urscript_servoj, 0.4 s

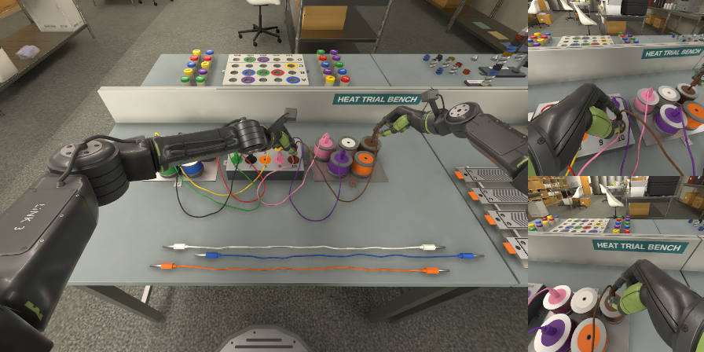R joints 72 47 -82 44 127 -37 -4, 683 -361 112, 14 60 -79, 98 -19 4, 3, tips 14 33 124, 16 57 126, 6 45 62, -10 43 56, -22 41 51. L joints 76 14 -94 73 43 -36 100, 619 -91 99, 5 -62 -78, -100 -9 0, 3, tips 13 -34 124, 16 -57 126, 7 -45 63, -10 -43 56, -22 -42 51. Torso joints 426. Base. Head 0 50. Camera 102 -2 590, 64 0 -77, 0 -100 0
servoj([1.2647, 0.8130, -1.4294, 0.7723, 2.2130, -0.6451, -0.0724]) # right
rq_move(247) # right
set_thumb([0.014, 0.033, 0.124]) # right
set_index([0.016, 0.057, 0.126]) # right
set_middle([0.006, 0.045, 0.062]) # right
set_ring([-0.010, 0.043, 0.056]) # right
set_little([-0.022, 0.041, 0.051]) # right
servoj([1.3221, 0.2388, -1.6453, 1.2722, 0.7427, -0.6277, 1.7534]) # left
rq_move(248) # left
set_thumb([0.013, -0.034, 0.124]) # left
set_index([0.016, -0.057, 0.126]) # left
set_middle([0.007, -0.045, 0.063]) # left
set_ring([-0.010, -0.043, 0.056]) # left
set_little([-0.022, -0.042, 0.051]) # left
set_torso([0.426])
set_base([0.000, 0.000, 0.0000])
set_head([-0.0008, 0.8732])

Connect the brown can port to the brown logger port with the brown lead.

servoj([1.2306, 0.7836, -1.3993, 0.7212, 2.2287, -0.6482, -0.1211]) # right
rq_move(255) # right
set_thumb([0.016, 0.047, 0.120]) # right
set_index([0.018, 0.044, 0.121]) # right
set_ring([-0.010, 0.043, 0.055]) # right
set_little([-0.021, 0.041, 0.051]) # right
servoj([1.2940, 0.2269, -1.6454, 1.2385, 0.7249, -0.6042, 1.7481]) # left
rq_move(253) # left
set_thumb([0.016, -0.047, 0.120]) # left
set_index([0.018, -0.044, 0.121]) # left
set_little([-0.021, -0.042, 0.051]) # left
set_base([0.000, 0.000, -0.0002])
